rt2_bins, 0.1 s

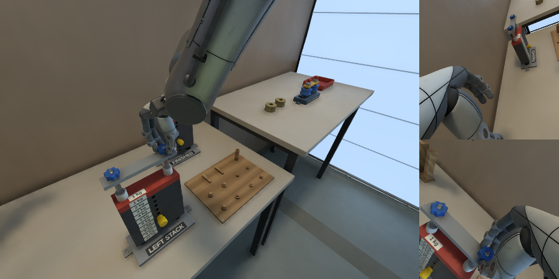R 494 31 303, 0 0 -100, 74 68 0, 20, tips 15 31 134, 26 66 135, 7 67 135, -11 46 60. L 536 417 372, -1 0 -100, -91 42 1, 62, tips 12 -12 134, 26 -90 135, 7 -90 135, -11 -43 71. Base. Head -11 36. Camera 140 -14 571, 79 -15 -59, -19 -98 0

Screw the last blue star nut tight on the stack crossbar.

0 128 128 128 128 129 131 240 129 123 130 128 131 130 128 131 130 128 128 128 128 128 128 128 128 128 104 128 128 128 128 128 128 128 128 128 128 128 128 128 128 128 128 128
